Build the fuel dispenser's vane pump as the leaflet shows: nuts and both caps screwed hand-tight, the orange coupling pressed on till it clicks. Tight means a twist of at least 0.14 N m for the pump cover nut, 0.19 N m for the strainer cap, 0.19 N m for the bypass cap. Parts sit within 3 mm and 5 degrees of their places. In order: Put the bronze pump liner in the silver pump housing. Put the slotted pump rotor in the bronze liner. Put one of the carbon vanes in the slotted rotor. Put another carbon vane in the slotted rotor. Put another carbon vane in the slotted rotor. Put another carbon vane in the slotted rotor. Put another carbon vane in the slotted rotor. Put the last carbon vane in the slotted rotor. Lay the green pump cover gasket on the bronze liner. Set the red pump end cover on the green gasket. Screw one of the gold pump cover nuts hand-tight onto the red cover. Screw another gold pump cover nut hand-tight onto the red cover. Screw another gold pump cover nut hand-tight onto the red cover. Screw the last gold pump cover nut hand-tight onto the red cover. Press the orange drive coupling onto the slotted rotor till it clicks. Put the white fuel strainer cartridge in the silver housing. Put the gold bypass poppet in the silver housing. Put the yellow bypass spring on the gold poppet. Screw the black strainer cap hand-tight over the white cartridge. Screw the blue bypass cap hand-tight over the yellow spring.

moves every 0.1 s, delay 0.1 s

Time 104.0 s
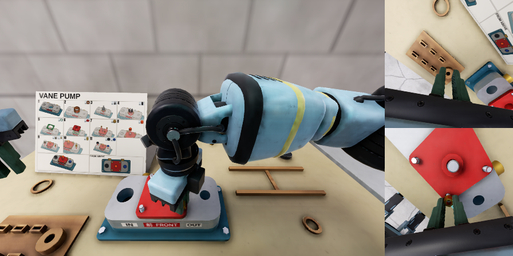C531 R495578293499600500543501590016e572526291 L403561300500600500586500551014e362534242

R501507500
hold
hold
R502502499500523500500e502494498
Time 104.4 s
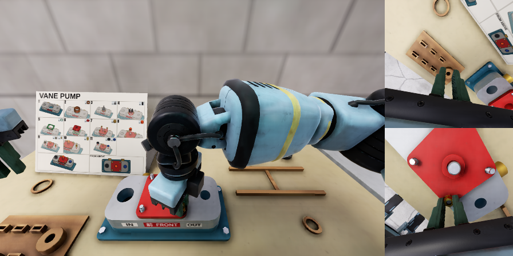C531 R494580293499600499543501590016e572528291 L403561300500600500586500551014e362534242

R502502500500546500500
R502502500499554499500
R502502500499555499500e500487496
R502502500500555499500
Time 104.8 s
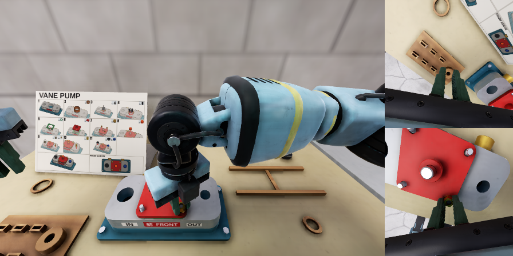C531 R494580293499600499589501546016e572524291 L403560300500600500586500551014e362534242

R502502500500555499500
R502502500500555500500e499489496
R503502500500555500500
R503502500500555499500e498485494
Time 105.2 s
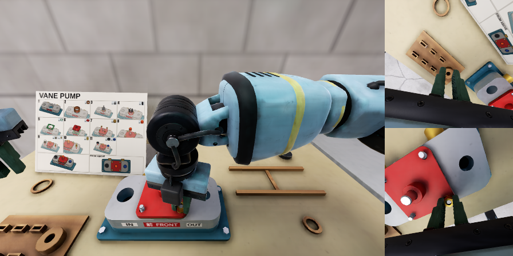C531 R494580293499600500594501465016e571519289 L403561300500600500586500551014e362534242

R503502500499555499500
R503502500499555500500e498485493
R503502500500554499500
R503501500500555499500
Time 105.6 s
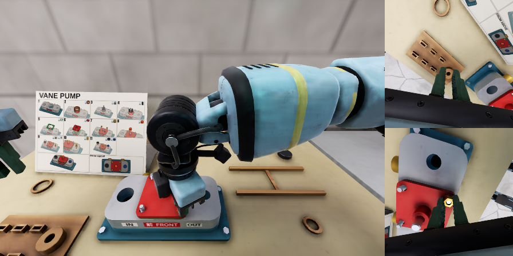C531 R494580293498600499539500408016e570512286 L403561300500600500586500551014e362534242

R504501500500556499500e496483491
R504501500500555499500e494482490
R504501500500555499500e493483490
R504501500499556499500e492482489
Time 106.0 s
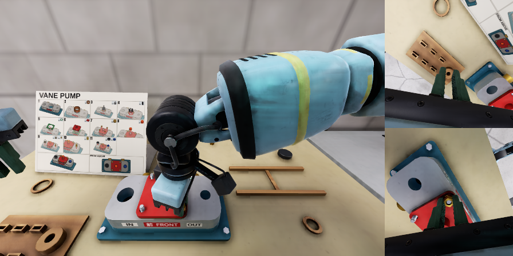C531 R494580293498600500458499409016e569506282 L403560300500600500586500551014e362534242

R504501500499555499500e491482488
R504501501500555499500e490482487
R504501501500555499500e489482486
R504501501500553499500e490484487
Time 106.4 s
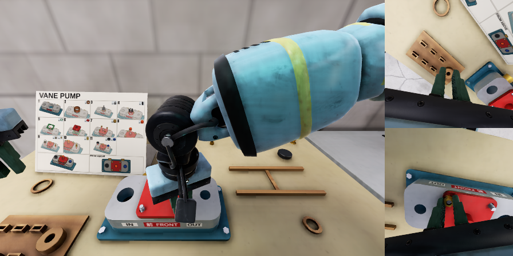C531 R494580293498600499405498469016e565498277 L403561300500600500586500551014e362534242

R504500501500551499500e494492493
R504500501499550499500e498498498
R504500501499550499500e499498498
R504500501500550499500e499499499
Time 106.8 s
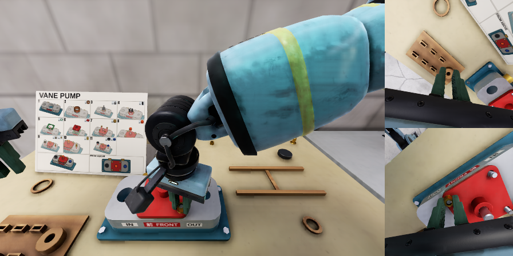C531 R494580293498600499410499544016e563494274 L403560300500600500586500551014e362534242

R504500501500550499500e500500500
R504500501500541499500e499500500
R504500501500521499500
hold
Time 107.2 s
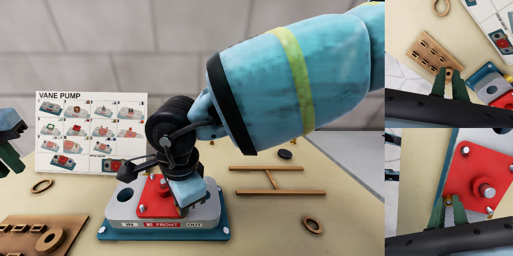C531 R494580293498600499454500589016e562493274 L403560300500600500586500551014e362534242

hold
R504500501500500499510
hold
hold
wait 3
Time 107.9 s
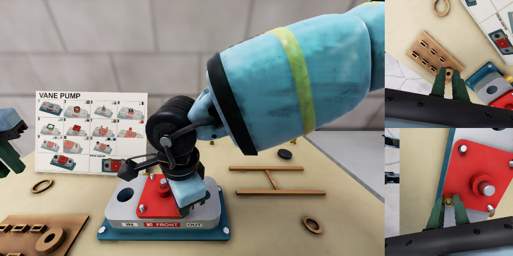C531 R495580293499600499455500589026e563493274 L403560300500600500586500551014e362534242

hold
R499500500
R499500500500498500500e502507506
R499501500500480500500e513525520
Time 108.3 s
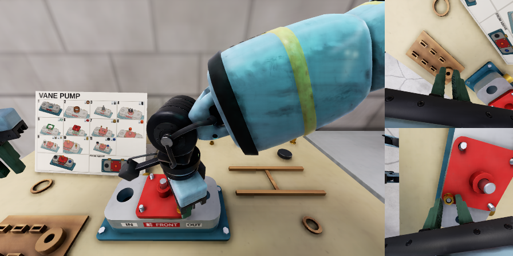C531 R495580293499600499455500589026e562493273 L403560300500600500586500551014e362534242

R499501500500459500500e521545532
R499501501500449500500e518546529
R500500501500448500500
R500500499500448500500
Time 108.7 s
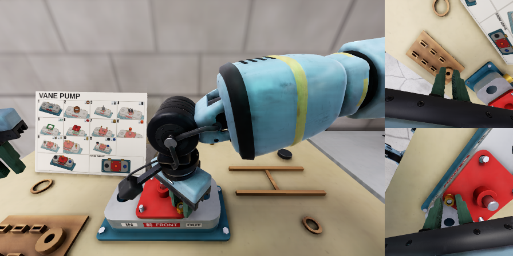C531 R494581293499600499417500556026e569509284 L403560300500600500586500551014e362534242

R499500499500448500500
R499500500500447500500
R500500500500447500500
R500500500500448500500
